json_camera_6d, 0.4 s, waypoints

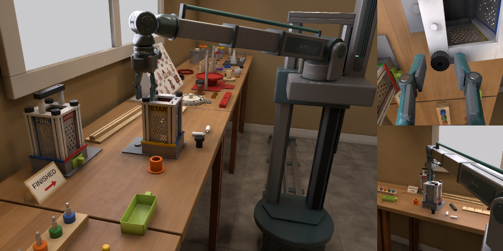R -141 -100 1025, -1 93 37, 95 13 -30, 38. Base. Camera 508, 2 -93 -37
{"arm": {"position": [-0.141, -0.100, 1.025], "rotation": [0.323, -0.346, 0.881, 0.946, 0.131, -0.295], "gripper": 0.038}, "base": [0.000, 0.000, 0.000]}

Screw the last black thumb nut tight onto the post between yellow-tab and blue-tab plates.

{"arm": {"position": [-0.134, -0.147, 1.056], "rotation": [0.093, -0.368, 0.925, 0.996, 0.047, -0.081], "gripper": 0.042}, "base": [0.000, 0.000, 0.000]}
